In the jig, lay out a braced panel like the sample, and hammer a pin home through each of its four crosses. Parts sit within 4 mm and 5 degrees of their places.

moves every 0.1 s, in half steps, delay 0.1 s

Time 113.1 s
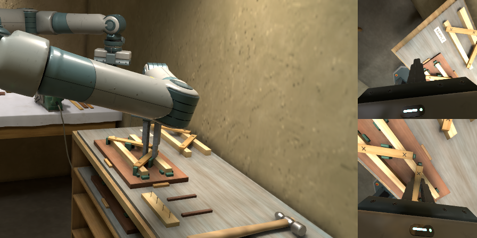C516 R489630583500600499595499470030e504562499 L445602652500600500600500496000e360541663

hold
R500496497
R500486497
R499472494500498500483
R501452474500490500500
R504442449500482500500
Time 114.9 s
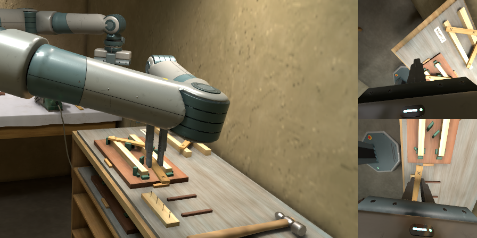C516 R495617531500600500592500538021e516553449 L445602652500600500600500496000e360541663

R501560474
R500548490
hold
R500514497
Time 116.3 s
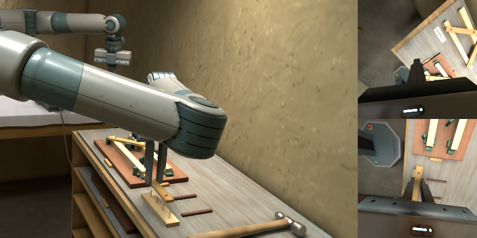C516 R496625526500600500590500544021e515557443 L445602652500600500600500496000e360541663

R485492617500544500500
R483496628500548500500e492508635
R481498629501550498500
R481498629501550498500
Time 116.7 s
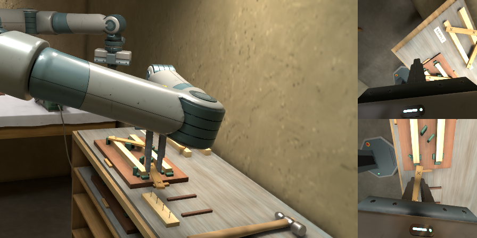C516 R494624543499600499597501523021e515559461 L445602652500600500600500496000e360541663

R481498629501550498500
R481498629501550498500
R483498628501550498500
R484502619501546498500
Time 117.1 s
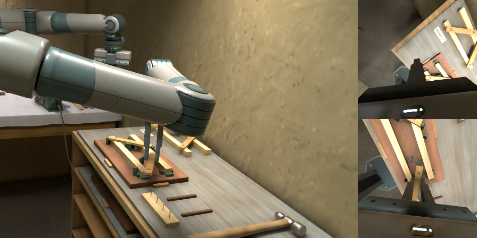C516 R491624564499600499600500495021e511560482 L445602652500600500600500496000e360541663

R487504604502540497500
R489508571504528498500
R493512537503516500500
hold
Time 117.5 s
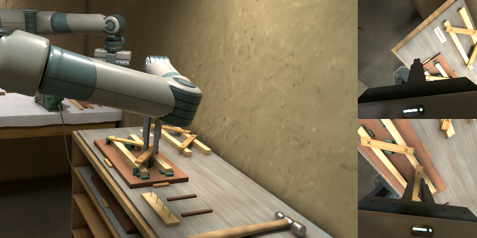C516 R489625581500600499596500473021e505561498 L445602652500600500600500496000e360541663

hold
hold
hold
hold
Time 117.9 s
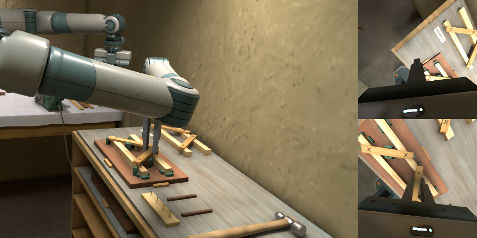C516 R489626583500600499595500470021e504562500 L445602652500600500600500496000e360541663

hold
hold
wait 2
R501506496
R502512497
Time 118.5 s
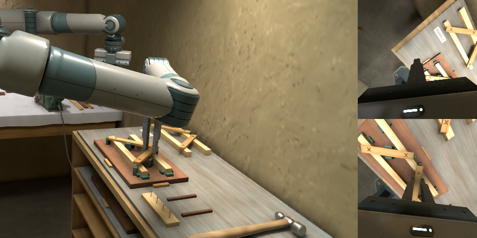C516 R489626583500600499595500470021e504562500 L445602652500600500600500496000e360541663

R501516496
R500516497
R500510497
hold
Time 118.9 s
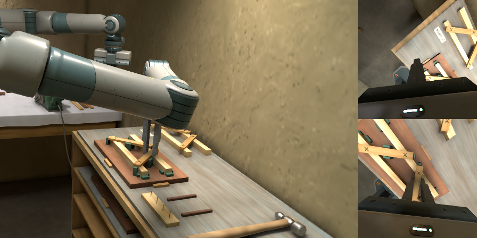C516 R489629583500600499595500470021e504563499 L445602652500600500600500496000e360541663

hold
hold
hold
R500500497500500500510
hold
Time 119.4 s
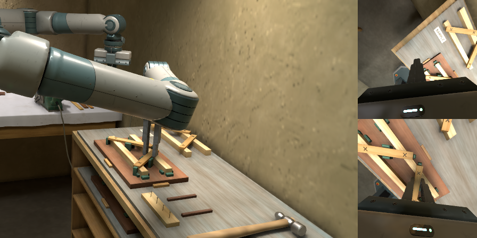C516 R489629583500600499595500470021e504563499 L445602652500600500600500496000e360541663

hold
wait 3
R500490497
R500478497e503484502
R500464483500494500500
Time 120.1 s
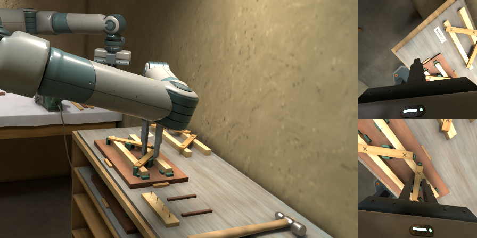C516 R489629583500600499595500470031e504563499 L445602652500600500600500496000e360541663

R503450458500486500500
R508450427500474500500
R510458399500462500500
R513470379500456500500
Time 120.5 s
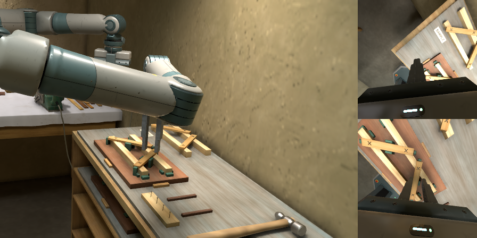C516 R490623579500600499597500476031e507559495 L445602652500600500600500496000e360541663

R514478367500452500500
R515482366499450502500
R513482364499448502500e528482375
R513482364499448502500e523478371
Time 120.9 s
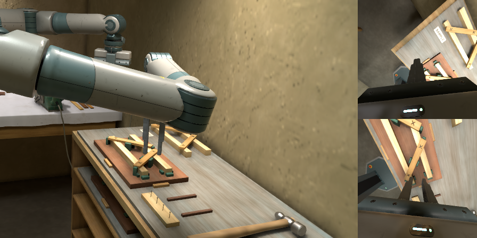C516 R492619559501600500600499501031e513558477 L445602652500600500600500496000e360541663

R513482364499448502500
R514490367499450502500
R513504372497452500500
R510528394497462500483
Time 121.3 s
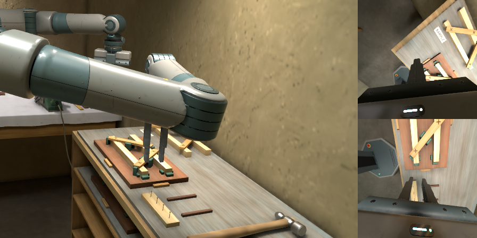C516 R494616538500600500596500529031e516554456 L445602652500600500600500496000e360541663

R507554429497474500500
R502562462
R499556484
R499538494
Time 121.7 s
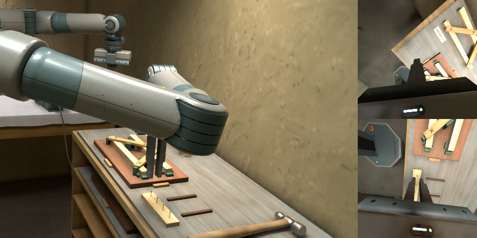C516 R496623525500600499589500545014e515557443 L445602652500600500600500496000e360541663

hold
hold
hold
hold
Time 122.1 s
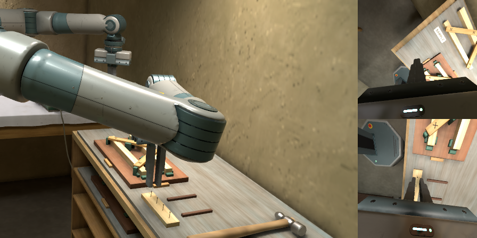C516 R496628524500600499589501546014e514559442 L445602652500600500600500496000e360541663

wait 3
R500502497
R498506496
R498514496
R498520496
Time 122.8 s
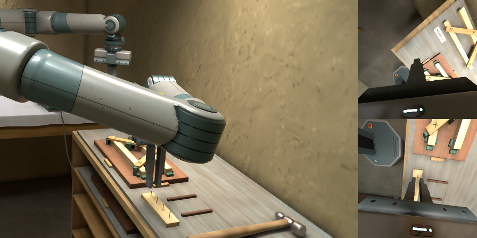C516 R496628524500600499589501546014e514559442 L445602652500600500600500496000e360541663

R498524496
R498522496
R500518497
R500512497
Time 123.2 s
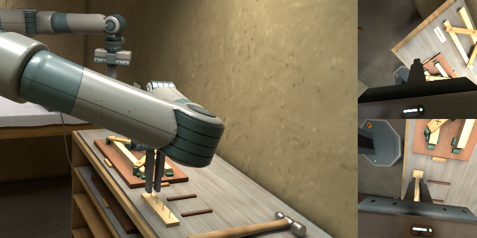C516 R496632524500600499589501546014e514561442 L445602652500600500600500496000e360541663

hold
hold
R498500499
hold
hold
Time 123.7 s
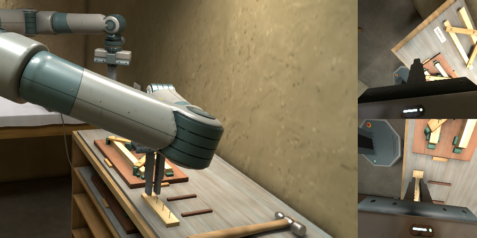C516 R496634524500600499589501546014e514562441 L445602652500600500600500496000e360541663

hold
R500498497503500500486 L501500488498496499513
L505502476497492498500
R500494497 L511504454492484494500e508504499
R498488499500500500500 L518508434489474492500e511506498
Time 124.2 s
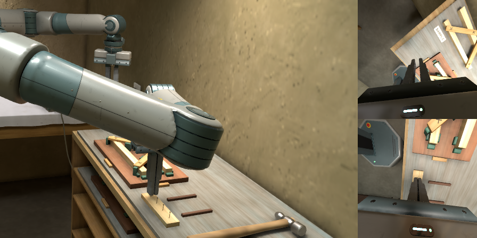C516 R496634524500600500589500546002e513562441 L445603650501600499600499498013e360541663

R498470499 L523510416484466488500
R497450500 L528514402481462489500
R495416507500496500500 L530514396479458488500
R493394517500488500500 L531514392480458486500
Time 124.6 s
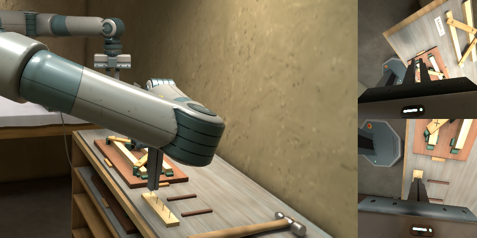C516 R496629524500600500589500546002e514561441 L449605637508599492598494517013e361543662

R487402540500476500500e516442553 L531514392480456486500
R479430561498462499500e513458578 L532512393479456485500
R473462579498454499500 L532514393478456487500
R473482586498450499500 L532514393478456487500
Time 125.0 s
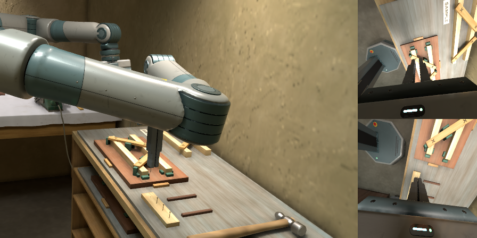C516 R494615531500600500582500558002e516553447 L454607620518597484591490541013e363547662

R470494590500448500500 L532514393479458485500
R471496590500448500500 L532512393479458485500
R472498588500448500500 L532512393479456485500
R470498587500448500500 L532512393479456485500e536540484
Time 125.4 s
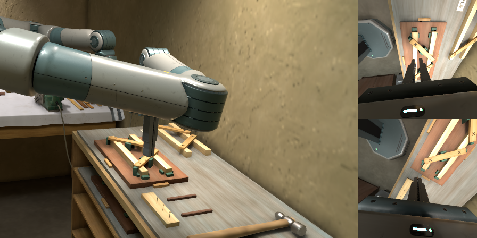C516 R490614545500600498562501578002e516551464 L460610604530593479578489562013e366552660

R472498583503450500500 L532512393479456485500
R474498577503454500500 L531512394480456486500
R480498559503464500500 L533512396479456488500
R485498541500474500500 L533512396478456487500
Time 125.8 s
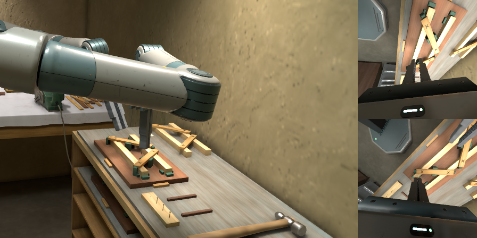C516 R485614558501600499539501592002e514551478 L465612588542588478559491580013e372559658

R492498521 L534512394479458485500
L533516398480458486500
L532526414484466488500
L529536435489474492500
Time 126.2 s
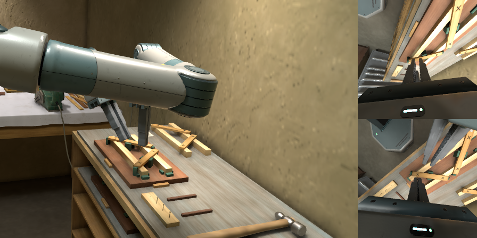C516 R484614563501600499531501595002e513550484 L471615572553582480539497592013e381571651

L523538460
R498498499 L515532479497492498500
hold
L502508497
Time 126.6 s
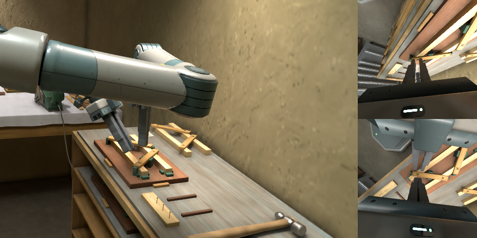C516 R484614563501600499531501595002e513550484 L474621565557580482530500595013e386581645

hold
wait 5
L500498497
L501498496
hold
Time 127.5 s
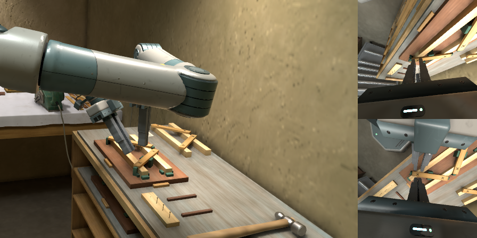C516 R484614563501600499531501595002e513550484 L475621565557580482530500595013e386582644

hold
hold
hold
R498502499
R500506497
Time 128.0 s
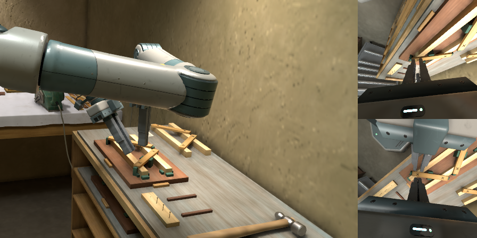C516 R484614563501600499531501595002e513550484 L475621565557580482530500595013e387582644

R501516498 L500500497
R502524497 L503504495
R502530497 L509512494
R501534496 L515518493
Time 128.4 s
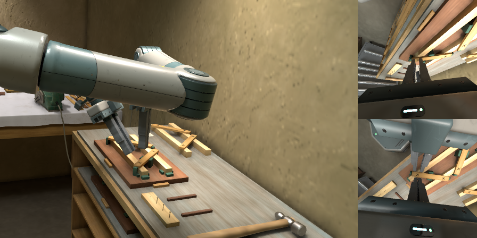C516 R485616563501600499531501595002e513552484 L475622565557580482530500595013e387582644

R500530497 L519520491
R498524499 L520516492
R498514499 L520514492
R498508499 L517510493
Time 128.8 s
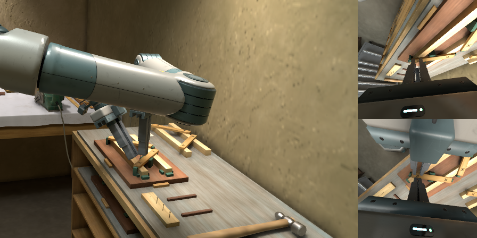C516 R485621562501600499531501595002e512555483 L479625564557580482530500595013e388584642

L512508494
L508504496
hold
hold
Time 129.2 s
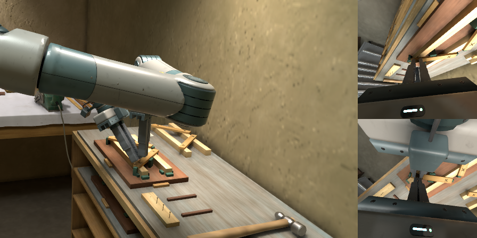C516 R485622563501600499531501595002e512555483 L481626563557580482530500595013e390585641

hold
L500498497500500500487
hold
hold
hold
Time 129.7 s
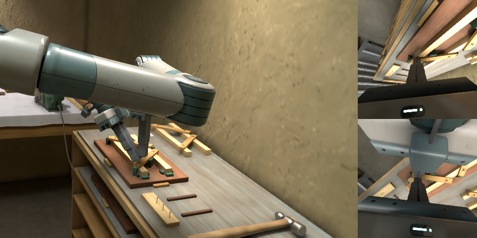C516 R485622562501600498531501595002e512555483 L481626563557580482530500595000e390585641

hold
L498500499
L498502499
Le500496503
hold
R498498499
hold
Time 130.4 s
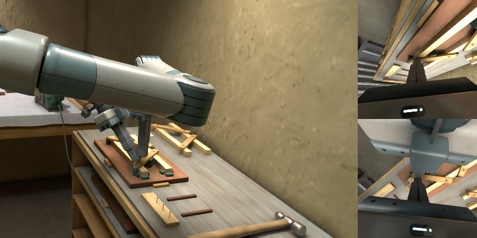C516 R485622562501600499531501595002e512556483 L481627563557580482530500595000e390584641

hold
R498496499501500498510
hold
hold
L500498497
